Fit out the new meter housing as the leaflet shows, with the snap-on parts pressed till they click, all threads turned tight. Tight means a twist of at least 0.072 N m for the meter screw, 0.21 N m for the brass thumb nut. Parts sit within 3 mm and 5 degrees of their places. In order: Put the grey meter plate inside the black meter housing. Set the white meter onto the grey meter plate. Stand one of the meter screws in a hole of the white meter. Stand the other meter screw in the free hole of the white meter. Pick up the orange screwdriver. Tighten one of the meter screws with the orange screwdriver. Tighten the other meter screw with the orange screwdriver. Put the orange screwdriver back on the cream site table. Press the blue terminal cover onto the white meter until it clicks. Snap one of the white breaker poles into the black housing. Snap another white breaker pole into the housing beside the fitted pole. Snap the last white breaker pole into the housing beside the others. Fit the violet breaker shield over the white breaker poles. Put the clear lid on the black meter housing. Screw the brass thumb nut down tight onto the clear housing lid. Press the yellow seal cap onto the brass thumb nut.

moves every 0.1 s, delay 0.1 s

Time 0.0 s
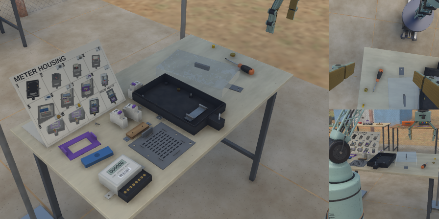C539 R631667603500600500433500426176e653518507

hold
R495502497
R486506492500500500492
R472511484
R459517476500500500495
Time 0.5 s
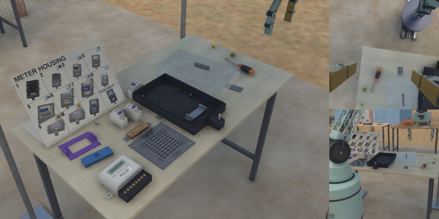C539 R627668601500600500433500426168e652518506

R450520471
R446522469500500500494
R445523467
R445523467500500501494
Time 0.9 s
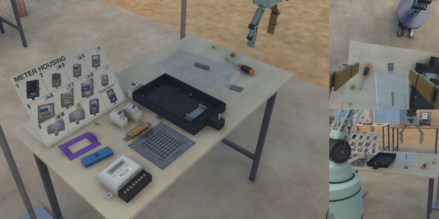C539 R603678587501600500432501426156e637519503

R445523468
R445523468499500502495
R445523468
R444523468499499502494
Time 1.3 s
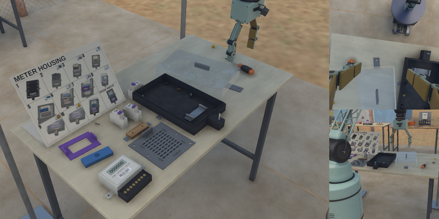C539 R583687576502600501432502426144e627521501

R445523467
R444523468499500502495
R445522468
R444523468499500502494
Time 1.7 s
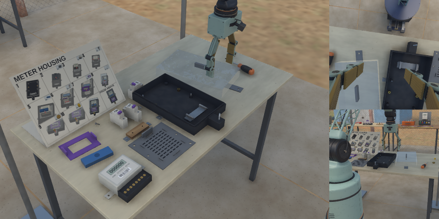C539 R560696562502600500433501426133e611526498

R445523469
R447522470
R457518475
R469513482
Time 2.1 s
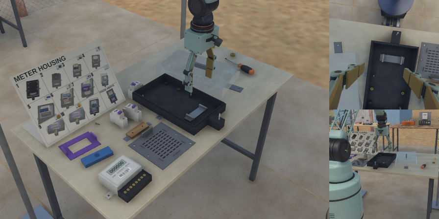C539 R536707548502600500433502426127e591534493

R482507490
hold
hold
hold
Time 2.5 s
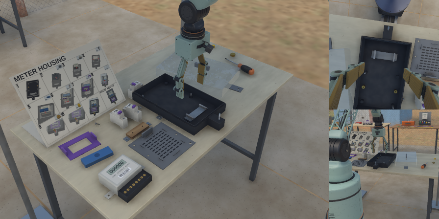C539 R531709545501600500433501426127e589536493

R499500500500499501495
R496501498500497501500
R493503494500493500487
R488505489500488500500
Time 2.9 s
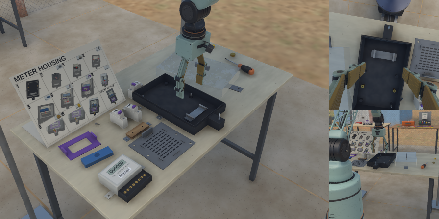C539 R530709544500600500436500423113e588536492

R482507485500482500487
R476509480500476500500
R471512476500472500481
R469513474500469500500
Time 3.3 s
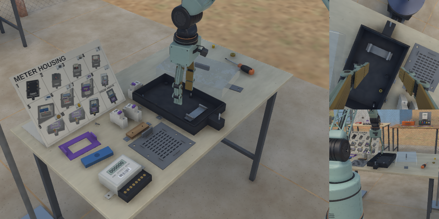C539 R522712538500600500460500408097e583538490

R468512474500468501481
R468512473500468501500
R468512473500468501482
R468513473500468501500
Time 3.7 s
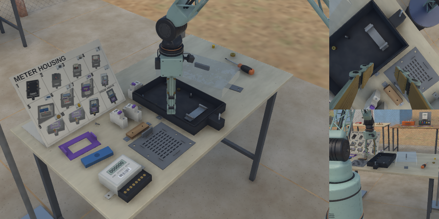C539 R507718525501600501512500401063e571544482

R468513473499468501483
R469512473499469501500
R470512476499471501488
R474510478500474502500
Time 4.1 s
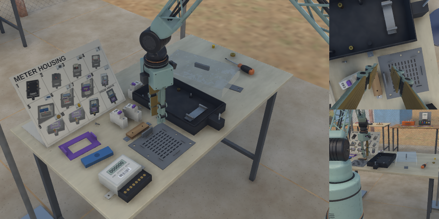C539 R493723514502600500555499416037e561551476

R479509483500479502497
R485506487500485502500
R490503492499491501500
R496501496499496501500
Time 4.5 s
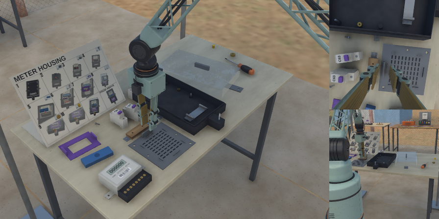C539 R487726508501600501573500432034e557554473

hold
hold
hold
R499506500500500500494
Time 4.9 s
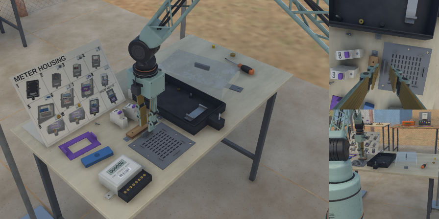C539 R486726508500600500574500433034e557554473

R498511499
R498515499
R499513500
R500507500
